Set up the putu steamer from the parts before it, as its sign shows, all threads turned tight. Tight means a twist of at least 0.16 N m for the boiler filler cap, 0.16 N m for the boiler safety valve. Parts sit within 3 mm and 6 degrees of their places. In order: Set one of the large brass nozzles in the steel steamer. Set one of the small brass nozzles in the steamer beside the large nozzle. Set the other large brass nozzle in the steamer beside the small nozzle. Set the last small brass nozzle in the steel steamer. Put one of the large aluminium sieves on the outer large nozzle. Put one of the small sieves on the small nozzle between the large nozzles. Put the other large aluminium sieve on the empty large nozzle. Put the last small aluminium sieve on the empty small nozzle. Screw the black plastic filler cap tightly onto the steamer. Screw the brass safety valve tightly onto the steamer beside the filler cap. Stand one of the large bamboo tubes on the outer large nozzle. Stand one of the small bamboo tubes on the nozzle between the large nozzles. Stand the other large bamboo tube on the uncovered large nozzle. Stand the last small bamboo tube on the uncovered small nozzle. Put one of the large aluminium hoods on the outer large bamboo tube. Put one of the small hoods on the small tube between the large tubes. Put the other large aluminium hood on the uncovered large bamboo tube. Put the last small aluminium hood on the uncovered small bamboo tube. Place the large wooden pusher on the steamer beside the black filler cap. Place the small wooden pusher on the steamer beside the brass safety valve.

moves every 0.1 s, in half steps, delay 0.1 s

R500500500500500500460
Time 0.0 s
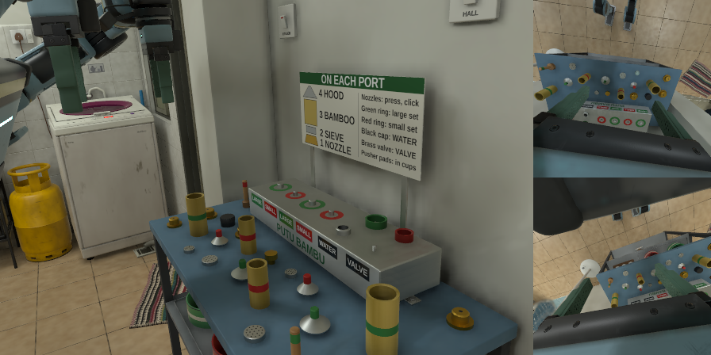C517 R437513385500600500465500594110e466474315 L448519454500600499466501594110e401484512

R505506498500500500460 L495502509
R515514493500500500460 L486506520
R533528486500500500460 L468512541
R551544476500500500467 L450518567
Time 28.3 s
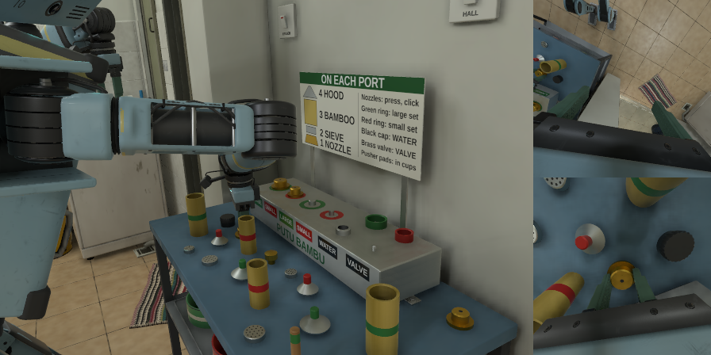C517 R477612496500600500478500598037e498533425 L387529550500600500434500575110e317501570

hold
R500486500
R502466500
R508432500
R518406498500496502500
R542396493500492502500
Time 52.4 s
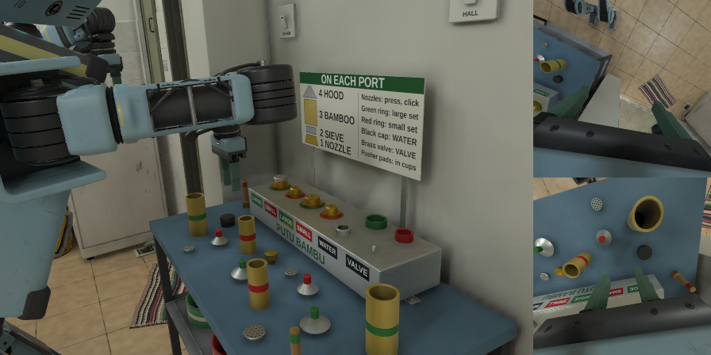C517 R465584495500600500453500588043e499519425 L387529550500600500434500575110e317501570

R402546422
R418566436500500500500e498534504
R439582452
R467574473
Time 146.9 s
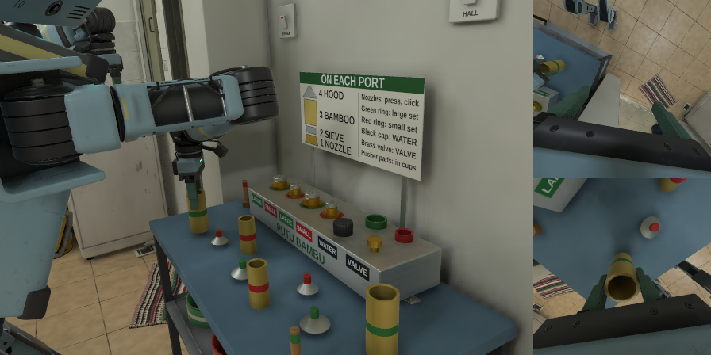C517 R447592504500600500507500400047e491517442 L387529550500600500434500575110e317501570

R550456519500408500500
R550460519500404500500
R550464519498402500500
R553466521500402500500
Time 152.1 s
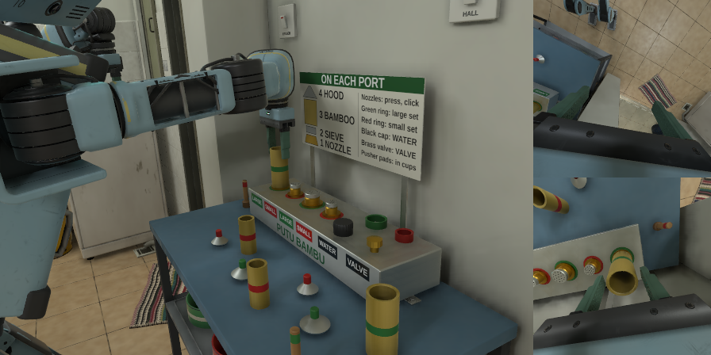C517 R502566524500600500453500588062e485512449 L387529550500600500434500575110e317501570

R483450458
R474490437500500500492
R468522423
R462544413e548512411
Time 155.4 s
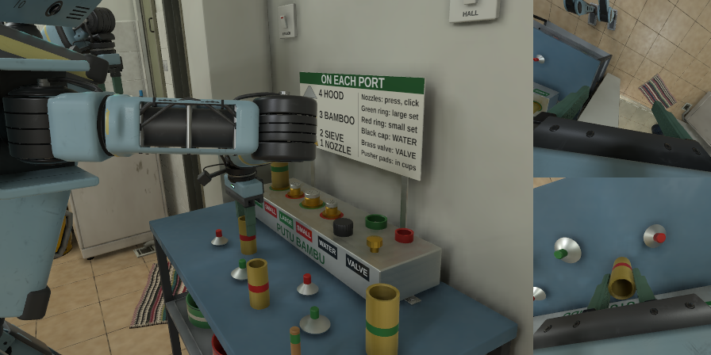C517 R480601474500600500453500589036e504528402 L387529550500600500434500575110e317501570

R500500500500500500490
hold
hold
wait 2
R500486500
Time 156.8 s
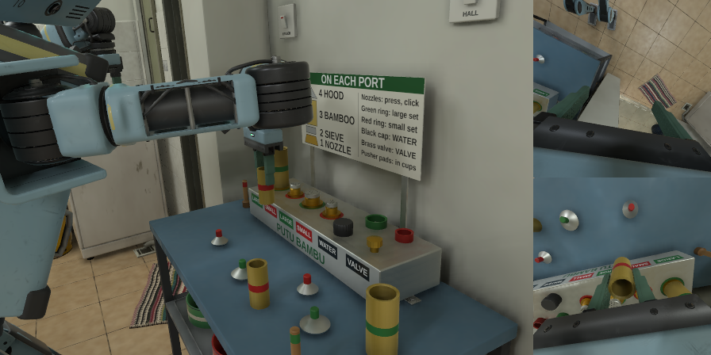C517 R496573491499600500453500589036e502515414 L387529550500600500434500575110e317501570

R572450578
R562468566
R547486549
R529506527
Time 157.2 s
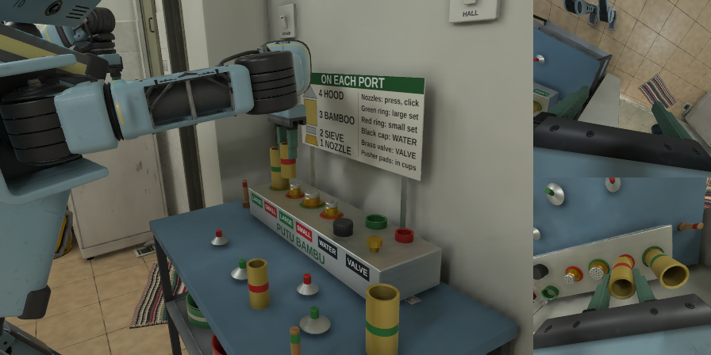C517 R509565506499600500453500588036e497512429 L387529550500600500434500575110e317501570

R512520510
R502518500
R500508500
hold
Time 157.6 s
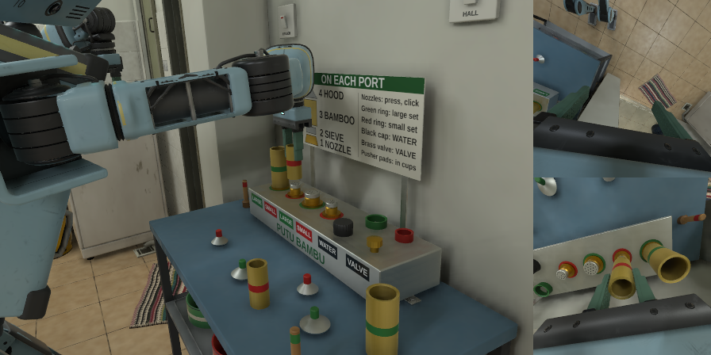C517 R511568507500600500453500588036e497514431 L387529550500600500434500575110e317501570

hold
hold
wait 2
R498508500
R498518500
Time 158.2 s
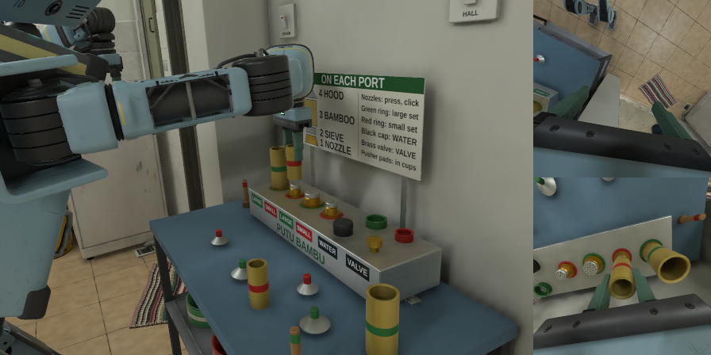C517 R511569507500600500453500588036e497514431 L387529550500600500434500575110e317501570

R500520500
R502514500
R502512500
R500514498
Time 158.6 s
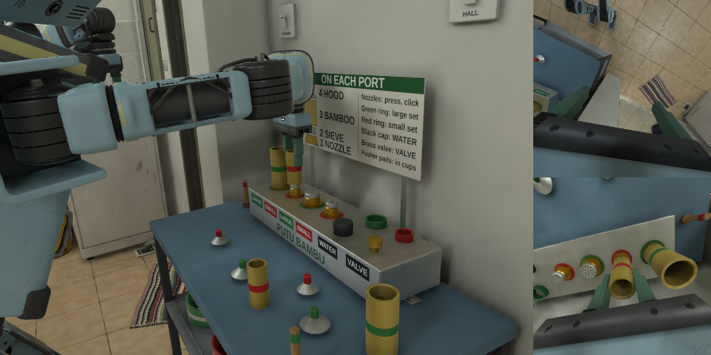C517 R511572507500600500453500588036e497516431 L387529550500600500434500575110e317501570

R500518500
R500522500
R500522500
R500520500
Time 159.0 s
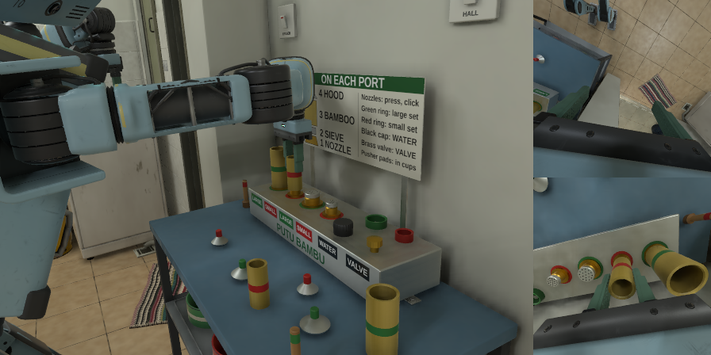C517 R511577507500600500453500588036e497518431 L387529550500600500434500575110e317501570

R500516500
R500510500
R500504500
hold
hold
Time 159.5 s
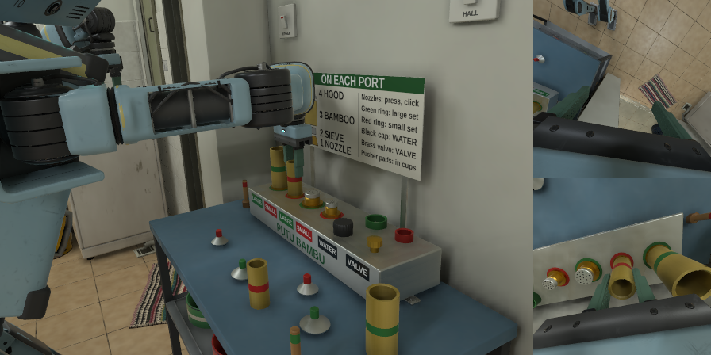C517 R511579507500600500453500588036e497519431 L387529550500600500434500575110e317501570

R500504500498500500516
hold
R500502500
hold
R500488500
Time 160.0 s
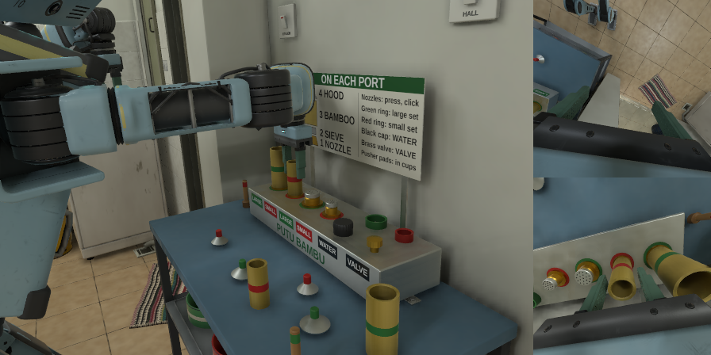C517 R511579507500600499453501589052e497519431 L387530550500600500434500575110e317501570

R500472500
R500446498
R500416492e502454490
R505412472e509452472
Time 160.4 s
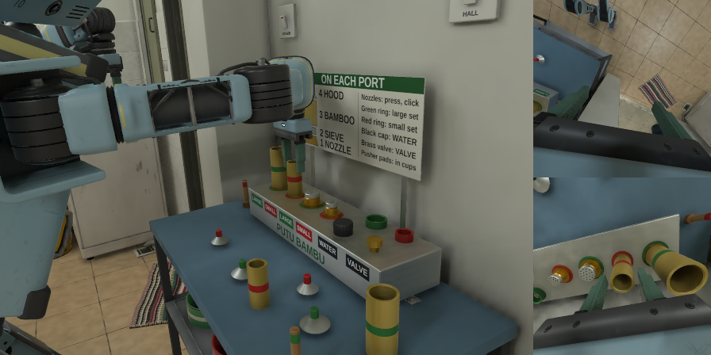C517 R511571507500600500453501588052e497514430 L387529550500600500434500575110e317501570

R512438438e520468437
R520474405e528484403
R525502381
R527518369500502502512
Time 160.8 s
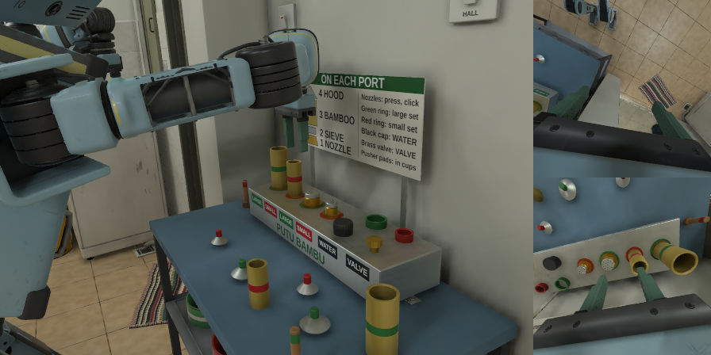C517 R514560491501600500453500588052e502509412 L387529550500600500434500575110e317500570

R525522367
R525516369
R527518369
R527518369
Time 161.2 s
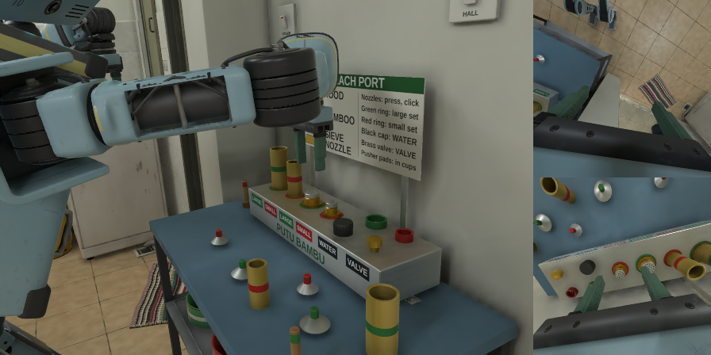C517 R519563466500600500454500589064e504512390 L387529550500600500434500575110e317501570

R527520369
R525520369
R525518367
R525518367
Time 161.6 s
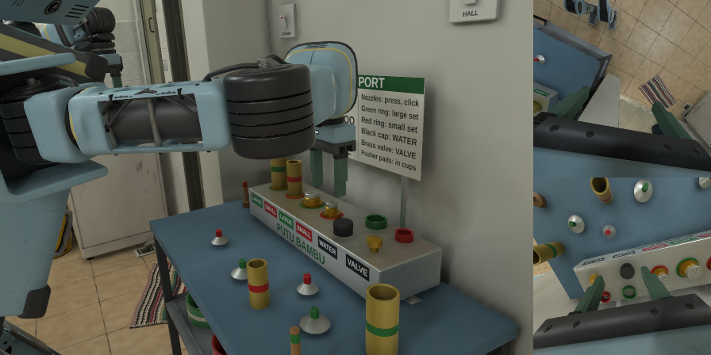C517 R525568435500600500454500589064e495517360 L387529550500600500434500575110e317501570

R527520369
R527520369
R527520369
R523524375
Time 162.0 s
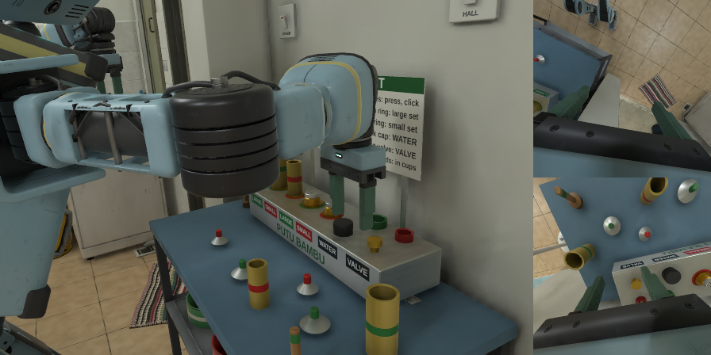C517 R531572406500600500454500589064e484519342 L387529550500600500434500575110e317501570

R521528389e455508453
R516532420e469510471
R507536460e486508486
R504526488e496502496
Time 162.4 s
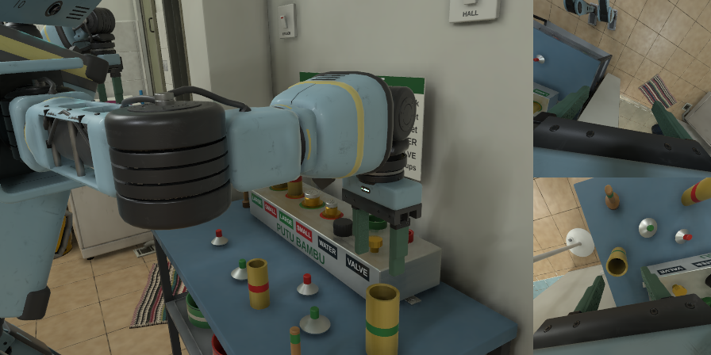C517 R535578386500600500454500589064e477520335 L387529550500600500434500575110e317501570

R502512498e500500500
R500504500e500500500
Re500500500
hold
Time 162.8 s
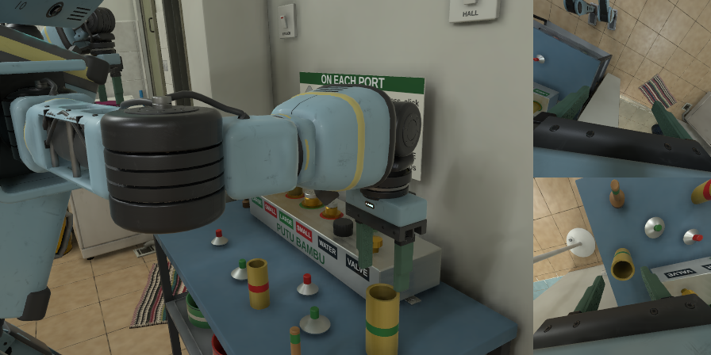C517 R535581385500600500454500589064e477520335 L387529550500600500434500575110e317501570

hold
R500518502
R502538504500498500500
R502548502
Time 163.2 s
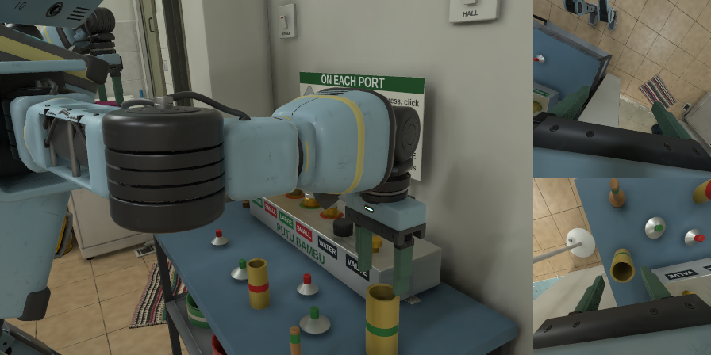C517 R535585385500600500454500589064e477520335 L387529550500600500434500575110e317501570

R502548500
R500542500
R500536500
R500526500
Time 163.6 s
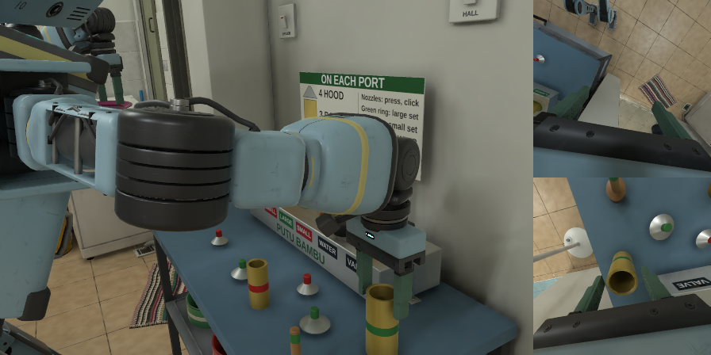C517 R536594385500600500453500588064e478521336 L387529550500600500434500575110e317501570

R500516500
hold
hold
R500500500500500500460
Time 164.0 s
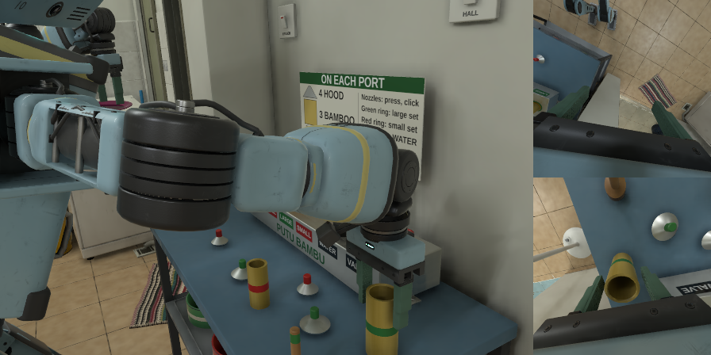C517 R536596385500600500453500588064e479521337 L387529550500600500434500575110e317501570

R500500500500500500460
R500500500500500500460
R500500500500500500490
R500500500500500500490
R500500500500500500490
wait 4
R498482502
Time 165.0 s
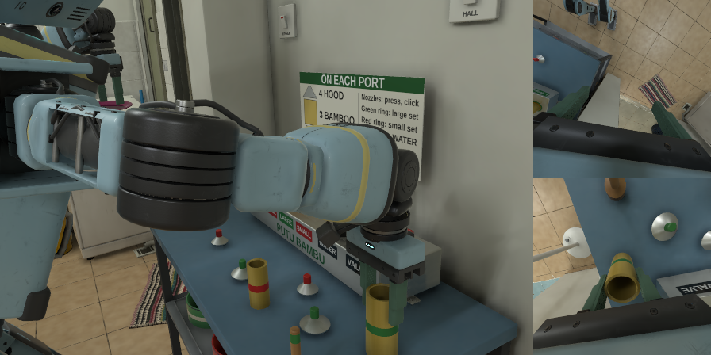C517 R536596385500600500453500588047e479521337 L387529550500600500434500575110e317501570

R494462510
R483440538
R468430571
R456434597
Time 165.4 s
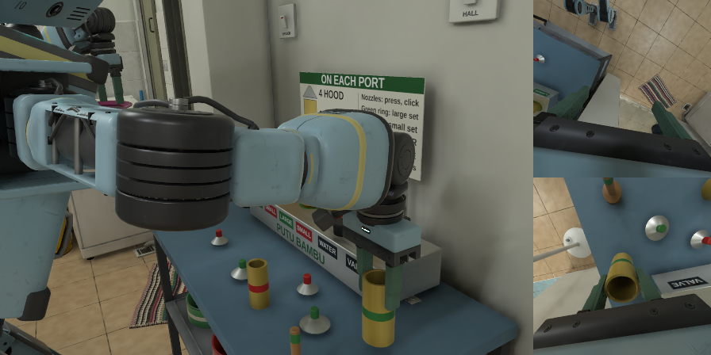C517 R533587391500600500453500589047e479521337 L387529550500600500434500575110e317501570

R451448611
R451458621
R453462623
R461462627e558492585
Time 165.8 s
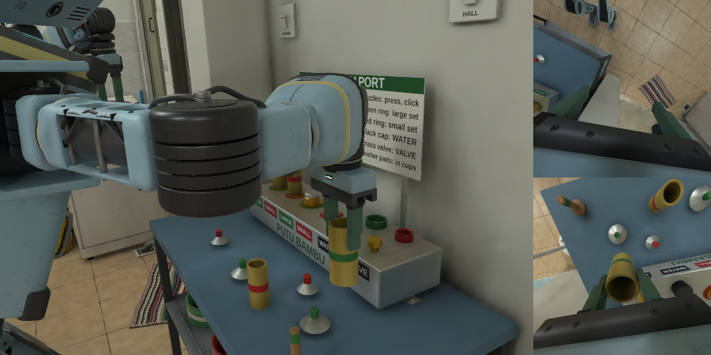C517 R522576415500600500453500588047e489521348 L387529550500600500434500575110e317501570

R471464631
R483464632
R491466632
R499466632
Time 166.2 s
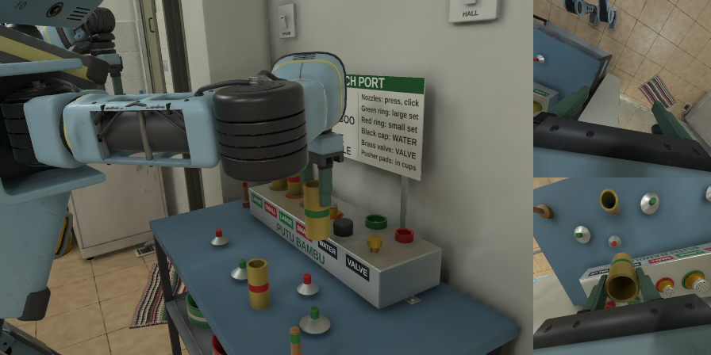C517 R517568443500600499453500588047e500519371 L387529550500600500434500575110e317501570

R505468634e527482629
R509470634e515478632
R511472630
R511480618
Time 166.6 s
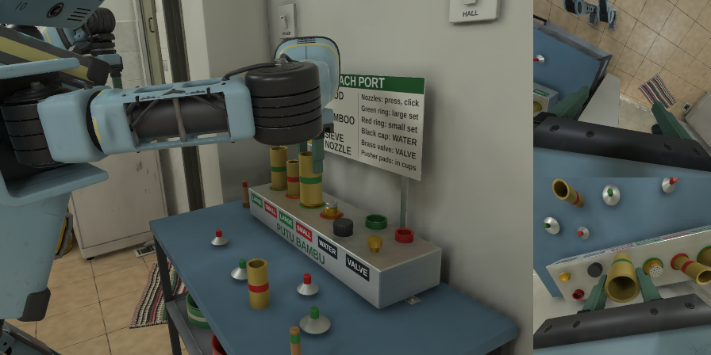C517 R518562468499600499453500589047e504516393 L387529550500600500434500575110e317501570

R510496596
R507512558
R505526524
R504522504
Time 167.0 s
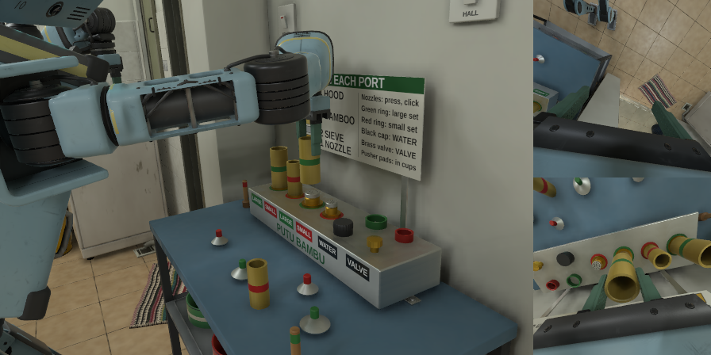C517 R519561489500600499453500588047e502515414 L387530550500600500434500575110e317501570

hold
hold
hold
hold
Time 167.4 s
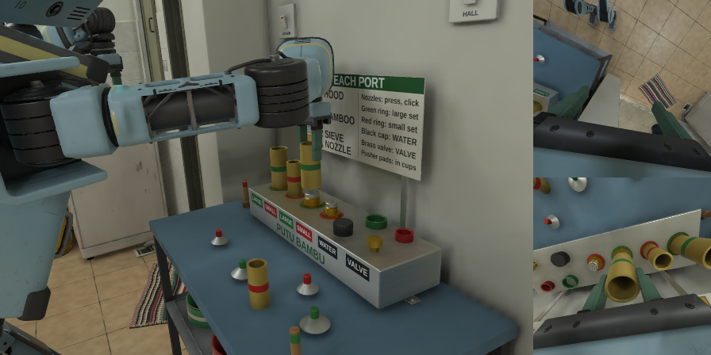C517 R520563489500600500453500588047e502516414 L387529550500600500434500575110e317501570

hold
hold
R500508500
R500516500
R500518498
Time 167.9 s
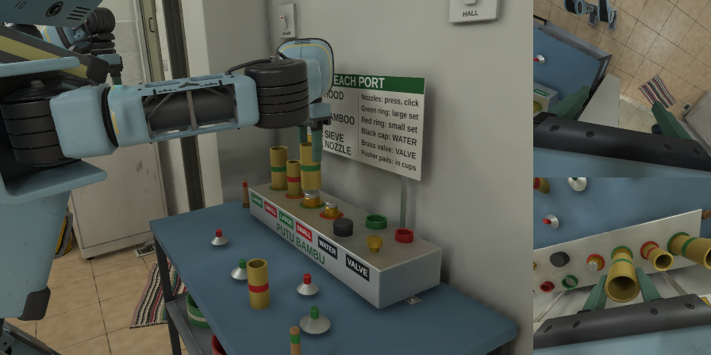C517 R520565489500600500453500588047e502516414 L387529550500600500434500575110e317501570

R500514498
R500514500
R500514500
R500518500
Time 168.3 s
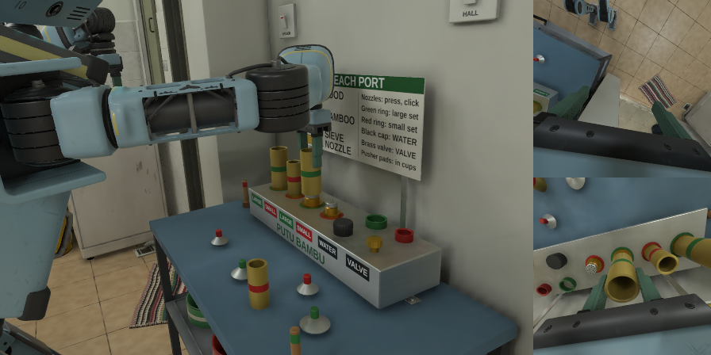C517 R520568489500600500453500588047e502518414 L387529550500600500434500575110e317501570

R500520500
R500522500
R500520500
R500516500
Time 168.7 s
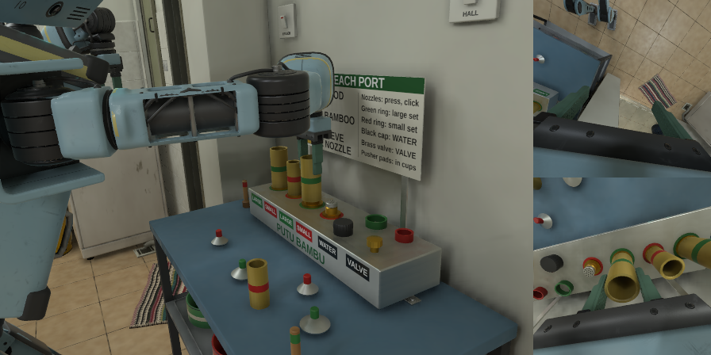C517 R520573489500600500453500588047e502520414 L387529550500600500434500575110e317501570

R500508500
R500504500
hold
hold
R500502500500500500515
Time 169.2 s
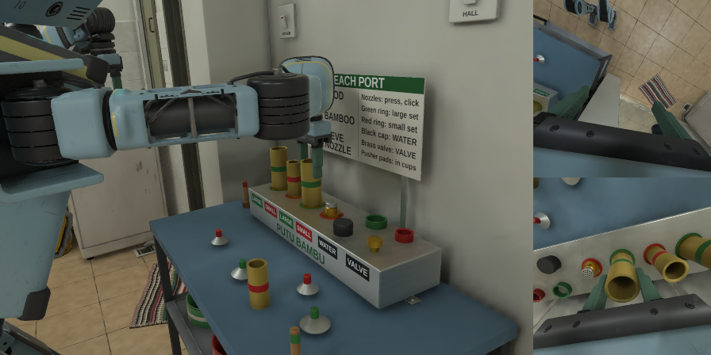C517 R520574489500600500453500588047e502521414 L387529550500600500434500575110e317501570

hold
hold
hold
R500490500
R500472500
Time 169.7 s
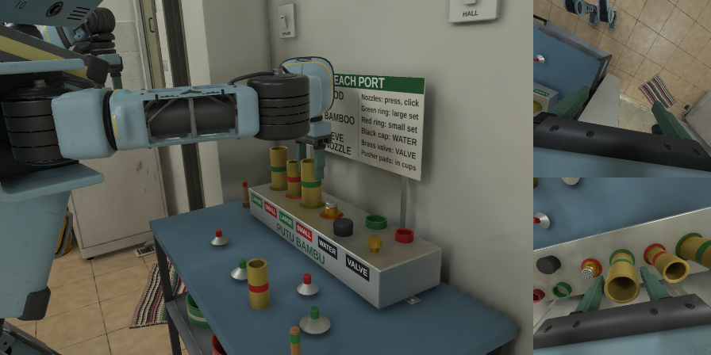C517 R520574489500600500453500588062e502520413 L387529550500600500434500575110e317501570

R500446498
R498418494
R487420476
R475450451
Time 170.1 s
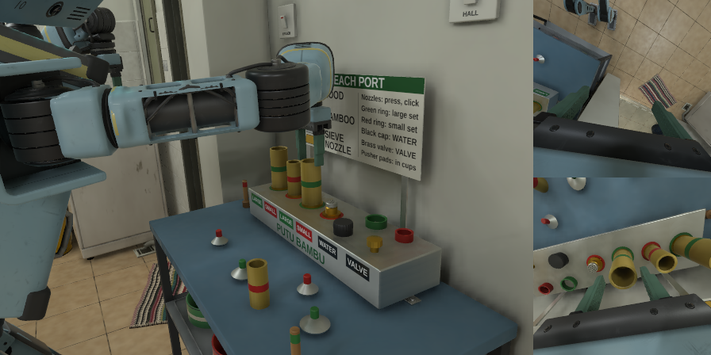C517 R519561488500600500453500588062e503514412 L387529550500600500434500575110e317501570

R464490423500502500492e510494418
R455522401e507510396
R449542389e499518380
R445548385
